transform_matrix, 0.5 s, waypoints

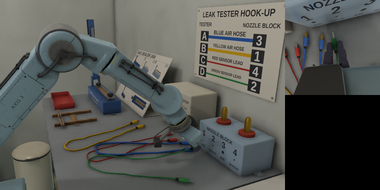R 703 -73 45, 54 0 -84, 0 -100 0, 11. Base. Camera 251 -716 432, 38 89 -27, 92 -39 0
matrix: 0.843 -0.002 0.538 0.703 -0.002 -1.000 0.000 -0.073 0.538 -0.001 -0.843 0.045; gripper: 0.011
base: 0.000 0.000 0.000

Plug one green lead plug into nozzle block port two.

matrix: 0.843 -0.003 0.538 0.718 -0.003 -1.000 -0.001 -0.084 0.538 -0.001 -0.843 0.048; gripper: 0.000
